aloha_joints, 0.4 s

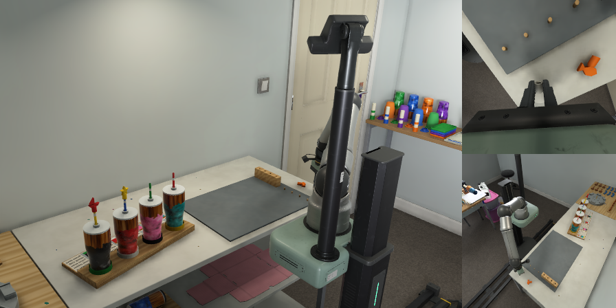R joints 61 56 16 88 -13 40 -108, 417 -428 39, 4 9 -100, 91 -41 0, 15. Torso joints 587. Base. Camera -760 1164 986, 69 -61 -38, -66 -76 2
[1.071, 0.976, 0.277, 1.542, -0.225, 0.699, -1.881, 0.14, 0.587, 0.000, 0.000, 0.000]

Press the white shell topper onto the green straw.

[0.994, 0.759, 0.280, 1.775, -0.276, 0.603, -1.838, 0.00, 0.587, 0.000, 0.000, 0.000]
